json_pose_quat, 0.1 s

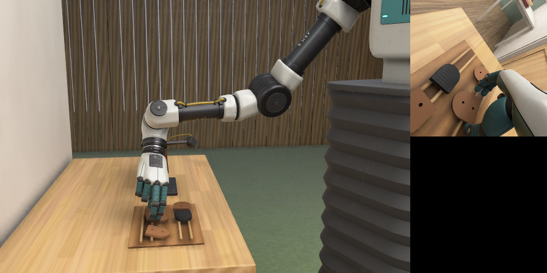R 487 -344 39, 20 -7 -98, 21 98 -2, 61, tips 15 9 124, 24 85 126, 6 85 126, -10 40 66, -21 39 59. Base. Camera 809 596 420, -44 -88 -20, -89 45 0
{"arm": {"position": [0.487, -0.344, 0.039], "rotation": [0.103, 0.102, 0.989, -0.023], "gripper": 0.061, "thumb": [0.015, 0.009, 0.124], "index": [0.024, 0.085, 0.126], "middle": [0.006, 0.085, 0.126], "ring": [-0.010, 0.040, 0.066], "little": [-0.021, 0.039, 0.059]}, "base": [0.000, 0.000, 0.000]}

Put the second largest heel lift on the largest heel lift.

{"arm": {"position": [0.487, -0.344, 0.037], "rotation": [0.107, 0.106, 0.988, -0.025], "thumb": [0.015, 0.008, 0.124], "index": [0.024, 0.084, 0.126], "middle": [0.006, 0.085, 0.125], "ring": [-0.011, 0.040, 0.066], "little": [-0.021, 0.039, 0.060]}}
